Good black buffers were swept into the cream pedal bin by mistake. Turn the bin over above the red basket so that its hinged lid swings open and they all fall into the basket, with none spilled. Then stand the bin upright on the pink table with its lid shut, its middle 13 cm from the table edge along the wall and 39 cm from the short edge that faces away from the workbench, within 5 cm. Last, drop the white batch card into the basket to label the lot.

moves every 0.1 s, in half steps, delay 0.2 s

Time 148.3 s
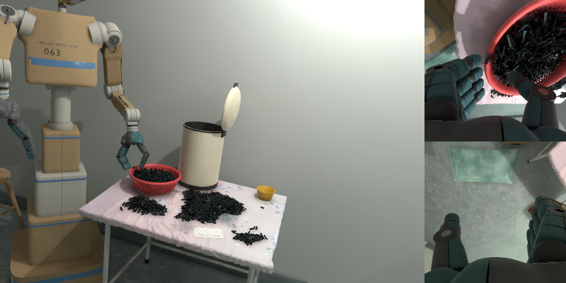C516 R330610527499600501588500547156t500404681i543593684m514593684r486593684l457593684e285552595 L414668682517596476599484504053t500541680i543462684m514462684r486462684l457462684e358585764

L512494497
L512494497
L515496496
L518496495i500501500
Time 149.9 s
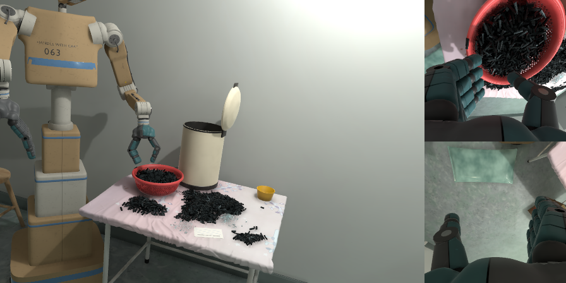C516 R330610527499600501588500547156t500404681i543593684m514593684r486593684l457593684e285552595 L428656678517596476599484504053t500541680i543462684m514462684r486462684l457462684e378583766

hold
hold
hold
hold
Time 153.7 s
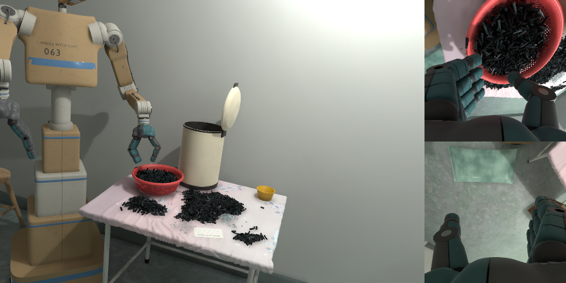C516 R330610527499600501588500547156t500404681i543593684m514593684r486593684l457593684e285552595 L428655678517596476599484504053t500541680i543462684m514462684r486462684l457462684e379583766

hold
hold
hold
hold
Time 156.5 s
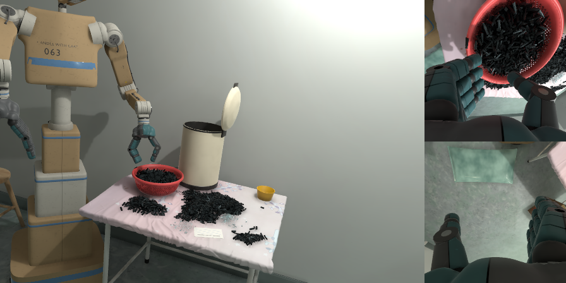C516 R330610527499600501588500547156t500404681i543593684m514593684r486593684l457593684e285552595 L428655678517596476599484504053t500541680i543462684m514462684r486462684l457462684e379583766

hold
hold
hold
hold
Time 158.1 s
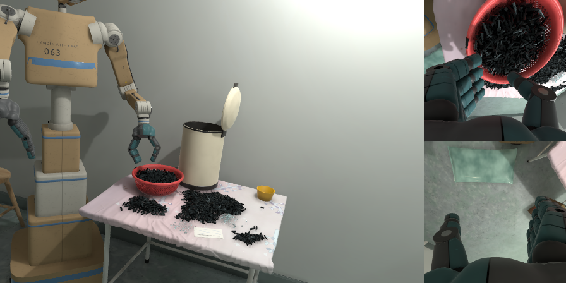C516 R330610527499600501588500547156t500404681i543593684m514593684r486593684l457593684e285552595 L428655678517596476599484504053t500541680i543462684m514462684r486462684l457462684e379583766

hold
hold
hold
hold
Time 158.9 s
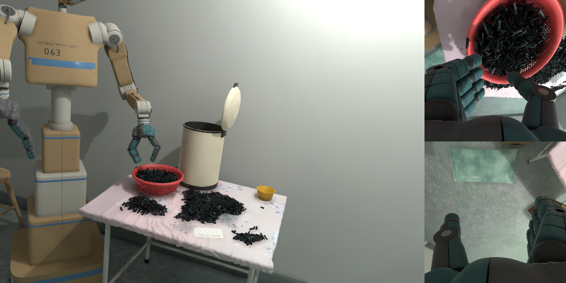C516 R331610527499600501588500547156t500404681i543593684m514593684r486593684l457593684e285552595 L427655678516596476599484504053t500541680i543462684m514462684r486462684l457462684e377583767

L457524515
L465528513
L474532508
L482528505
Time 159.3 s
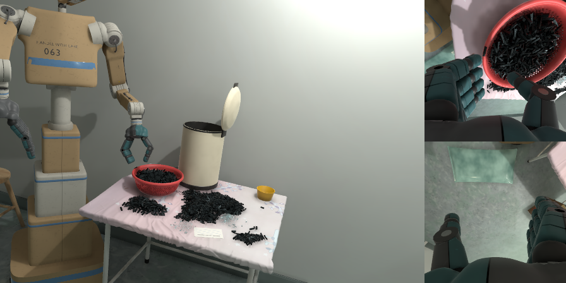C516 R330610527499600501588500547156t500404681i543593684m514593684r486593684l457593684e285552595 L417659682517596476599483504053t500541680i543462684m514462684r486462684l457462684e364583768

L489516504
hold
hold
hold
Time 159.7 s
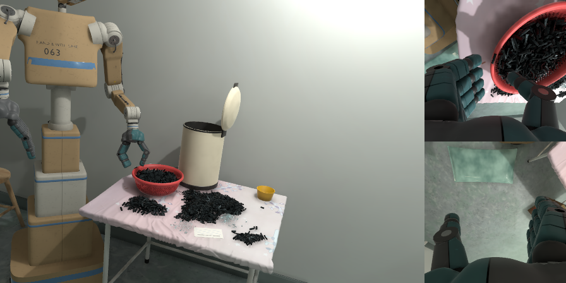C516 R330610527499600501588500547156t500404681i543593684m514593684r486593684l457593684e285552595 L413666683517596476599483504053t500541680i543462684m514462684r486462684l457462684e358584766

hold
hold
hold
hold
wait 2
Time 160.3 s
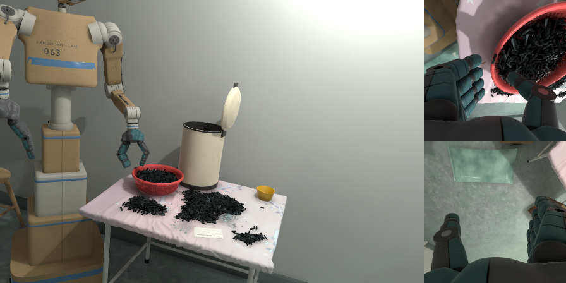C516 R330610527499600501588500547156t500404681i543593684m514593684r486593684l457593684e285552595 L413666683517596476599484504053t500541680i543462684m514462684r486462684l457462684e358584766

hold
hold
hold
hold
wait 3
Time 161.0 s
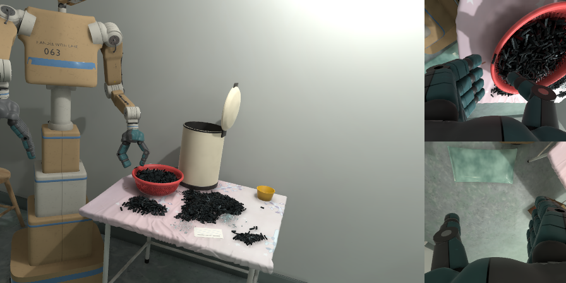C516 R330610527499600501588500547156t500404681i543593684m514593684r486593684l457593684e285552595 L413666683517596476599484504053t500541680i543462684m514462684r486462684l457462684e358584766

hold
hold
hold
hold
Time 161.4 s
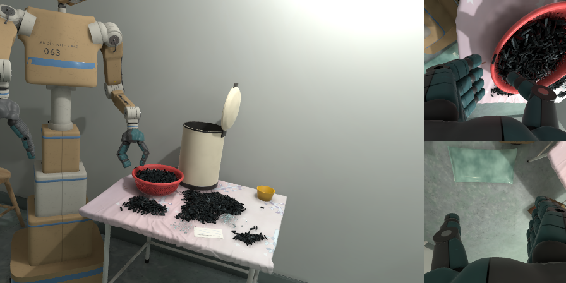C516 R330610527499600501588500547156t500404681i543593684m514593684r486593684l457593684e285552595 L413666683517596476599484504053t500541680i543462684m514462684r486462684l457462684e358584766

hold
hold
hold
hold
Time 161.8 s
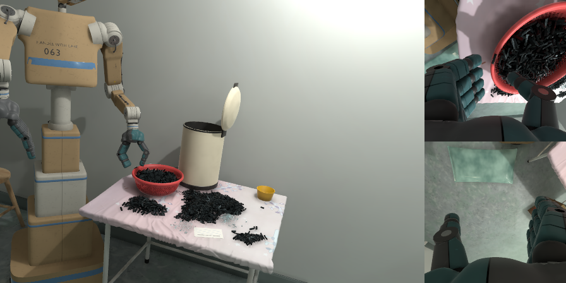C516 R330610527499600501588500547156t500404681i543593684m514593684r486593684l457593684e285552595 L413666683517596476599484504053t500541680i543462684m514462684r486462684l457462684e358584766

hold
hold
hold
hold
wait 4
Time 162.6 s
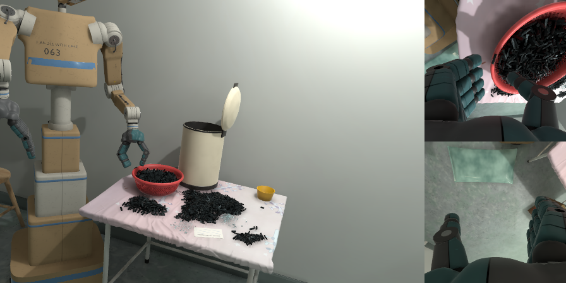C516 R330610527499600501588500547156t500404681i543593684m514593684r486593684l457593684e285552595 L413666683517596476599484504053t500541680i543462684m514462684r486462684l457462684e358584766

hold
hold
hold
hold
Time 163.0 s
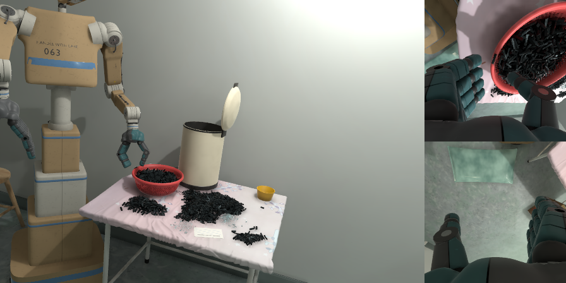C516 R330610527499600501588500547156t500404681i543593684m514593684r486593684l457593684e285552595 L413666683517596476599484504053t500541680i543462684m514462684r486462684l457462684e358584766

hold
hold
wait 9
L497506501500510500500
L496514498500520500500
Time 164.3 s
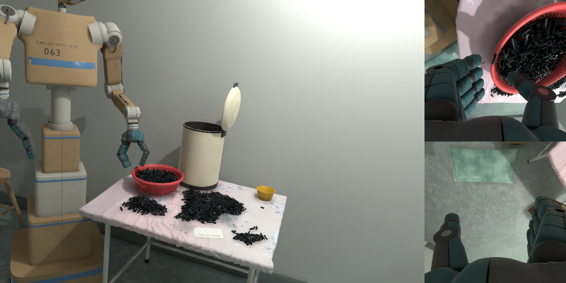C516 R330610527499600501588500547156t500404681i543593684m514593684r486593684l457593684e285552595 L413666683517596476599484504053t500541680i543462684m514462684r486462684l457462684e358584766

L499516497500524500500
L501514494500524500500
L504512491500518500500
L510506489498512499500
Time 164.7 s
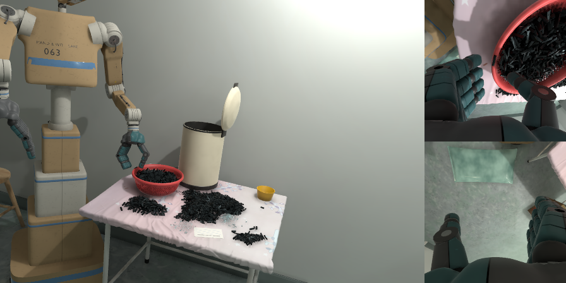C516 R330610527499600501588500547156t500404681i543593684m514593684r486593684l457593684e285552595 L413668683514596475598484494053t500541680i543462684m514462684r486462684l457462684e360584766

L511502492500506500500
L511496494
L510492498500500500500
L504490500
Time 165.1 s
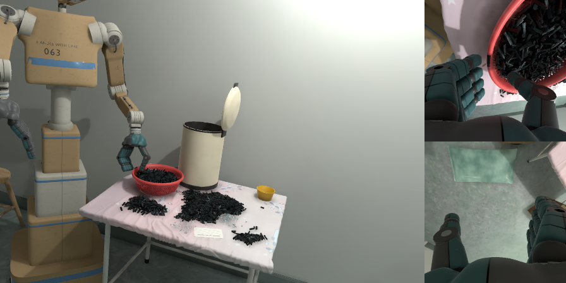C516 R330610527499600501588500547156t500404681i543593684m514593684r486593684l457593684e285552595 L415671681511596473597484482053t500541680i543462684m514462684r486462684l457462684e364585765

L503488499
L503488499
L502488501
L502488501
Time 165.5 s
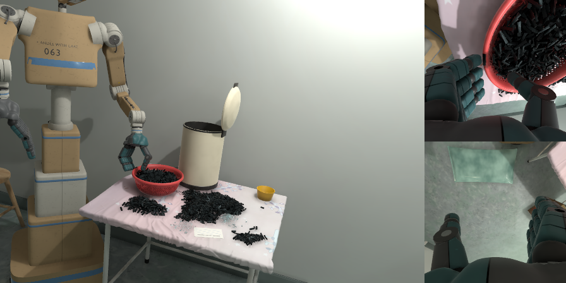C516 R330610527499600501588500547156t500404681i543593684m514593684r486593684l457593684e285552595 L417670680511596473597484482053t500541680i543462684m514462684r486462684l457462684e366585765

L502488501
L503488499
L503488499
L505490498
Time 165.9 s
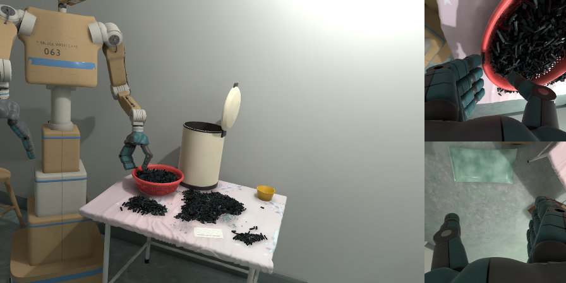C516 R330610527499600501588500547156t500404681i543593684m514593684r486593684l457593684e285552595 L418668680511596473597484482053t500541680i543462684m514462684r486462684l457462684e367585765

L505490498
L507490499
L510490498
L511490496
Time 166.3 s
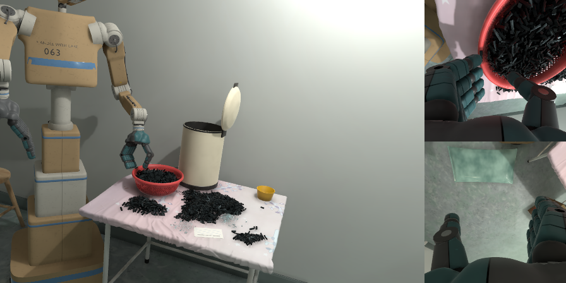C516 R330610527499600501588500547156t500404681i543593684m514593684r486593684l457593684e285552595 L419666679511596473597484482053t500541680i543462684m514462684r486462684l457462684e369584766

L512488497
L512484497
L515480496
L518476495
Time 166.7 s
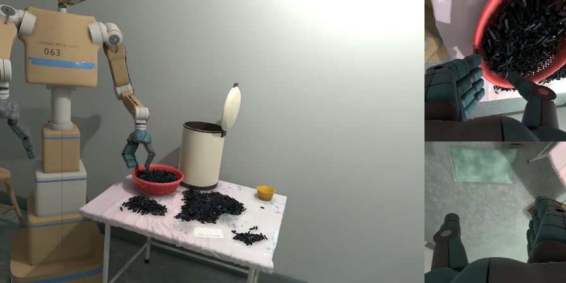C516 R330610527499600501588500547156t500404681i543593684m514593684r486593684l457593684e285552595 L422664679511596473597484482053t500541680i543462684m514462684r486462684l457462684e373584766

L518468495
L516464494
L510474498
hold
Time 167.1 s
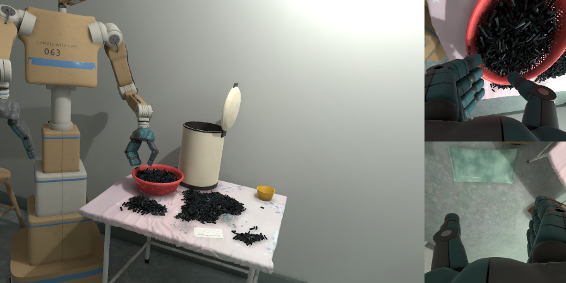C516 R330610527499600501588500547156t500404681i543593684m514593684r486593684l457593684e285552595 L426659677511596473597484482053t500541680i543462684m514462684r486462684l457462684e379582766

hold
hold
hold
hold
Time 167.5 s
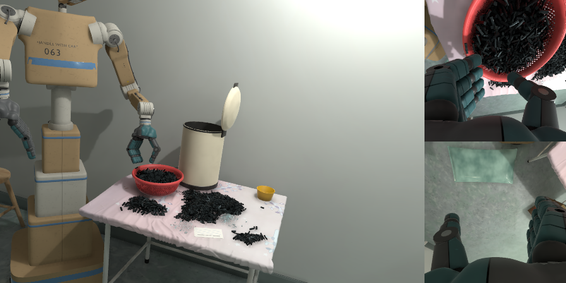C516 R330610527499600501588500547156t500404681i543593684m514593684r486593684l457593684e285552595 L428656677511596473597484482053t500541680i543462684m514462684r486462684l457462684e382581767

hold
hold
hold
hold
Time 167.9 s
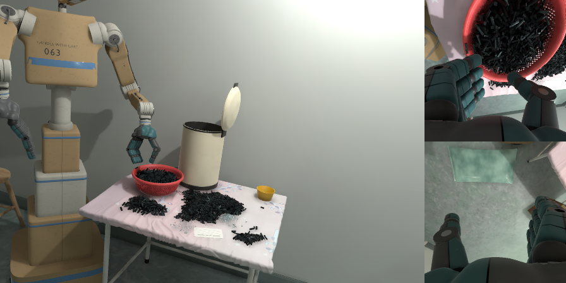C516 R330610527499600501588500547156t500404681i543593684m514593684r486593684l457593684e285552595 L427657677511596473597484482053t500541680i543462684m514462684r486462684l457462684e382581767

hold
hold
hold
hold
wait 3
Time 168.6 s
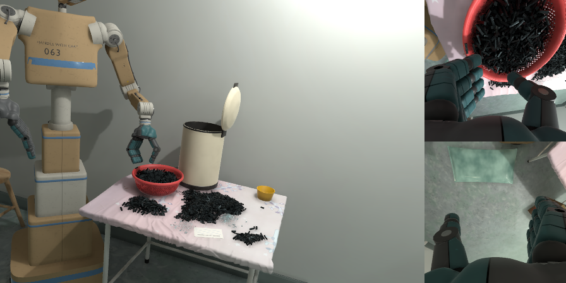C516 R330610527499600501588500547156t500404681i543593684m514593684r486593684l457593684e285552595 L427657677511596473597484482053t500541680i543462684m514462684r486462684l457462684e381581767

hold
hold
hold
hold
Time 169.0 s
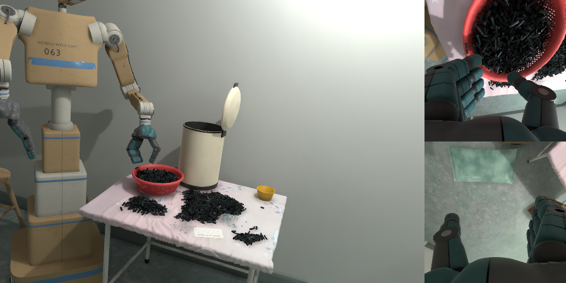C516 R330610527499600501588500547156t500404681i543593684m514593684r486593684l457593684e285552595 L427657677511596473597484482053t500541680i543462684m514462684r486462684l457462684e381581767

hold
hold
hold
hold
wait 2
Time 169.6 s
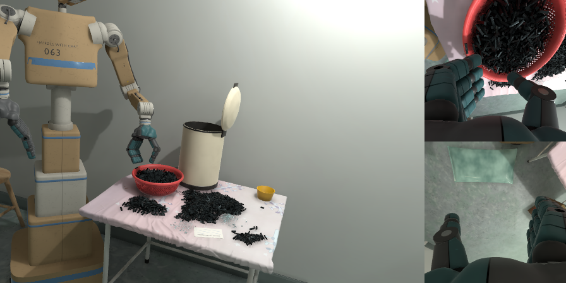C516 R330610527499600501588500547156t500404681i543593684m514593684r486593684l457593684e285552595 L427657677511596473597484482053t500541680i543462684m514462684r486462684l457462684e381581767

hold
hold
hold
hold
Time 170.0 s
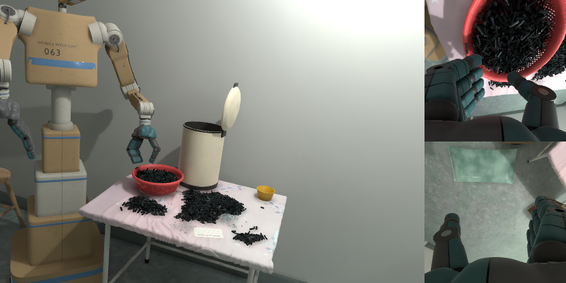C516 R330610527499600501588500547156t500404681i543593684m514593684r486593684l457593684e285552595 L427657677511596473597484482053t500541680i543462684m514462684r486462684l457462684e382581767

hold
hold
hold
hold
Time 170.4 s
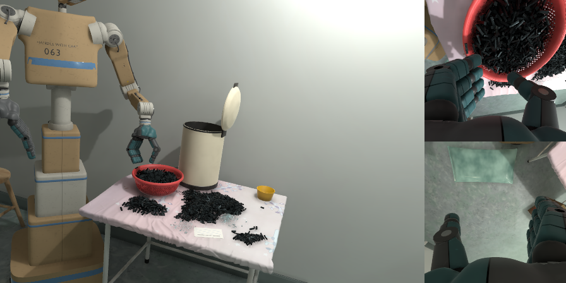C516 R330610527499600501588500547156t500404681i543593684m514593684r486593684l457593684e285552595 L427657677511596473597484482053t500541680i543462684m514462684r486462684l457462684e382581767

hold
hold
hold
hold
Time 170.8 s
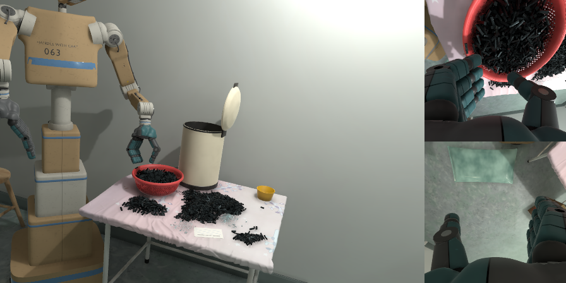C516 R330610527499600501588500547156t500404681i543593684m514593684r486593684l457593684e285552595 L427657677511596473597484482053t500541680i543462684m514462684r486462684l457462684e382581767

hold
hold
hold
hold
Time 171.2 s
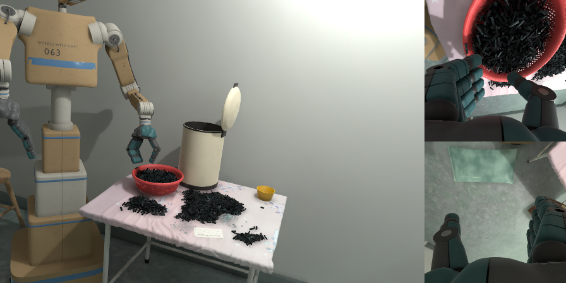C516 R330610527499600501588500547156t500404681i543593684m514593684r486593684l457593684e285552595 L427657677511596473597484482053t500541680i543462684m514462684r486462684l457462684e382581767

hold
hold
hold
hold
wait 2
